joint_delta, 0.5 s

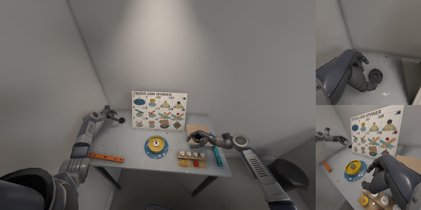R joints 67 41 -79 83 98 -66 -8, 462 -121 142, -34 73 -59, 91 42 0, 16, tips 15 25 124, 16 69 125, 7 43 74, -10 40 66, -22 39 60. L joints 48 45 -33 46 53 -44 8, 650 447 69, 33 -47 -82, -82 -57 0, 39, tips 15 -9 124, 15 -84 125, 6 -43 74, -10 -41 66, -21 -39 60. Torso joints 660. Base. Camera 117 14 710, 75 12 -65, 16 -99 0

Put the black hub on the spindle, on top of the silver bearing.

R500500500500500500500501t500500500i500500500m500500500r500500499l501500499 L445504520396548575430499t500500500i500500500m501500500r500500499l501500500 B500500500
